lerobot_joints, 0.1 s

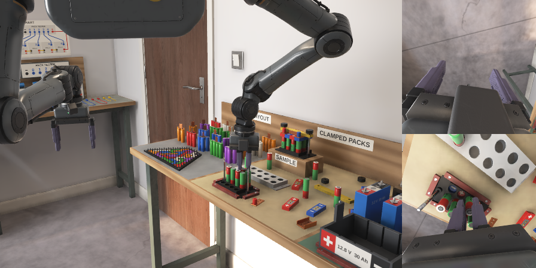R joints 4 65 -52 108 -50 -38 -52, 239 -349 67, 0 0 -100, -36 -93 0, 17. L joints -27 7 -13 130 0 -102 15, 261 186 184, 0 0 -100, 0 -100 0, 94. Torso joints 721. Base. Camera -907 2 523, 95 -17 -27, -18 -98 -2
{"right_j1.pos": 4.0, "right_j2.pos": 64.8, "right_j3.pos": -52.3, "right_j4.pos": 108.2, "right_j5.pos": -50.1, "right_j6.pos": -37.7, "right_j7.pos": -51.6, "right_grip.pos": 18, "left_j1.pos": -27.1, "left_j2.pos": 7.0, "left_j3.pos": -13.4, "left_j4.pos": 129.7, "left_j5.pos": 0.0, "left_j6.pos": -101.7, "left_j7.pos": 15.1, "left_grip.pos": 100, "t1.pos": 721.4, "forward.pos": 0.0, "left.pos": 0.0, "turn_left.pos": 0.0}

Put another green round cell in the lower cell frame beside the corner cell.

{"right_j1.pos": 3.8, "right_j2.pos": 64.9, "right_j3.pos": -52.4, "right_j4.pos": 108.2, "right_j5.pos": -49.5, "right_j6.pos": -37.8, "right_j7.pos": -52.0, "right_grip.pos": 34, "left_j1.pos": -27.1, "left_j2.pos": 7.0, "left_j3.pos": -13.4, "left_j4.pos": 129.7, "left_j5.pos": 0.0, "left_j6.pos": -101.8, "left_j7.pos": 15.1, "left_grip.pos": 100, "t1.pos": 721.2, "forward.pos": 0.1, "left.pos": 0.0, "turn_left.pos": 0.0}
